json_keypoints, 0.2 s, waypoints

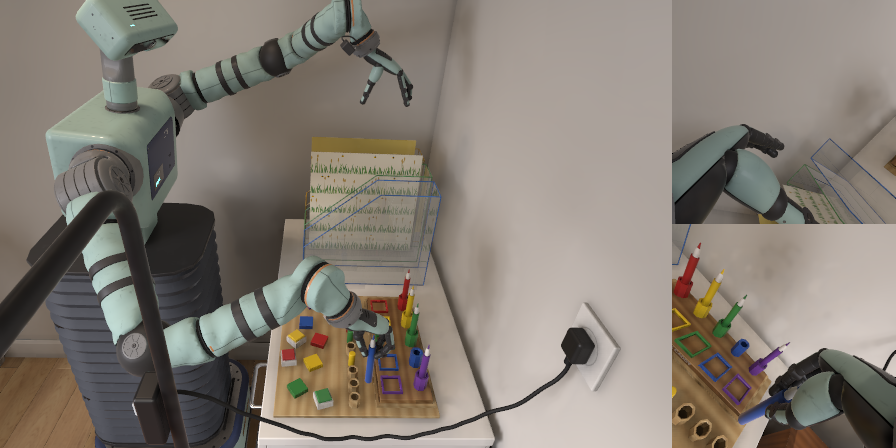R 557 -395 154, 4 0 -100, 100 1 4, 7, tips 12 30 105, 21 49 106, 5 50 105. L 600 36 490, 0 0 -100, -100 0 0, 81, tips 13 10 103, 18 -89 104, 3 -90 105. Camera 444 -965 799, 5 84 -54, 100 -3 5
{"right": {"points": [552.5, -394.3, 273.5, 543.8, -394.6, 153.1, 570.9, -394.4, 154.1], "thumb": [12.2, 30.0, 105.1], "index": [20.6, 49.2, 106.2], "middle": [5.2, 50.3, 105.2]}, "left": {"points": [599.9, 35.3, 610.1, 549.8, 35.5, 490.0, 650.4, 35.6, 490.2], "thumb": [12.7, 10.3, 103.3], "index": [17.8, -89.1, 104.3], "middle": [3.4, -89.5, 105.2]}}

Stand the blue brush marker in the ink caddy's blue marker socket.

{"right": {"points": [590.6, -367.5, 282.3, 585.0, -367.3, 162.1, 605.0, -367.3, 162.8], "thumb": [13.4, 37.7, 102.6], "index": [19.8, 44.3, 104.3], "middle": [5.2, 47.7, 104.0]}, "left": {"points": [601.3, 35.7, 609.6, 550.8, 36.0, 489.7, 651.4, 36.0, 489.5]}}
